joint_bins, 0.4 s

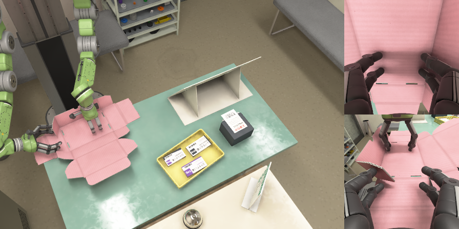R joints 24 2 39 41 114 -142 35, 468 -151 898, -5 90 -44, 100 5 0, 86, tips 18 -55 144, 18 47 147, -18 45 146, -18 -46 147. L joints -23 -12 51 64 47 -129 72, 450 39 868, 0 0 -100, -100 -4 0, 74, tips 18 44 146, 18 -45 147, -18 -45 147, -18 45 147. Torso joints 773. Base. Camera 1343 -23 2266, -46 26 -85, 46 89 3

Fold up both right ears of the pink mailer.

128 126 137 119 125 131 123 171 128 132 130 128 128 128 128 129 128 128 128 128 127 125 131 133 126 128 130 150 128 128 128 128 128 128 128 128 128 128 128 128 128 128 128 128
